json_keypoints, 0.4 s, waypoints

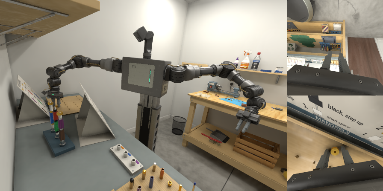R 391 -650 882, 0 0 -100, 28 -96 0, 38. L 94 701 975, 59 -32 -74, 54 84 7, 22. Base. Camera 1010 447 1341, -87 -40 -28, -44 89 9
{"right": {"points": [391.3, -649.7, 1002.5, 383.5, -622.0, 882.4, 399.4, -677.5, 882.5]}, "left": {"points": [23.5, 739.6, 1064.0, 105.6, 719.1, 976.2, 82.7, 683.5, 973.4]}, "base": [0.0, 0.0, 0.000]}

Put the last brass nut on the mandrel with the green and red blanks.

{"right": {"points": [391.5, -649.4, 1002.8, 386.7, -631.8, 882.8, 396.8, -667.0, 882.8]}, "left": {"points": [23.6, 739.6, 1064.0, 105.7, 719.0, 976.2, 82.8, 683.5, 973.4]}}
